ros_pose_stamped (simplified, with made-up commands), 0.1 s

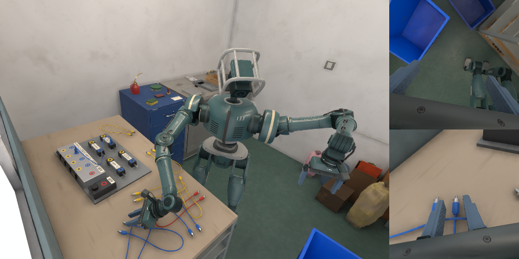R 650 -273 37, 23 -79 -57, -96 -28 0, 30. L 381 412 242, 0 0 -100, 0 -100 0, 110. Base. Camera 1092 78 817, -83 -22 -52, -30 95 8
right_pose: {position: {x: 0.6500, y: -0.2727, z: 0.0370}, orientation: {x: 0.709, y: -0.531, z: 0.371, w: 0.279}}
right_gripper: {position: 0.0299}
left_pose: {position: {x: 0.3806, y: 0.4123, z: 0.2423}, orientation: {x: 1.000, y: 0.001, z: 0.000, w: 0.000}}
left_gripper: {position: 0.1100}
base: {forward: 0.0000, left: 0.0000, turn_left: 0.000}

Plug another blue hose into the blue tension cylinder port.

right_pose: {position: {x: 0.6536, y: -0.2801, z: 0.0210}, orientation: {x: 0.713, y: -0.526, z: 0.372, w: 0.277}}
left_pose: {position: {x: 0.3807, y: 0.4122, z: 0.2423}, orientation: {x: 1.000, y: 0.001, z: 0.000, w: 0.000}}
base: {forward: -0.0002, left: -0.0001, turn_left: 0.000}
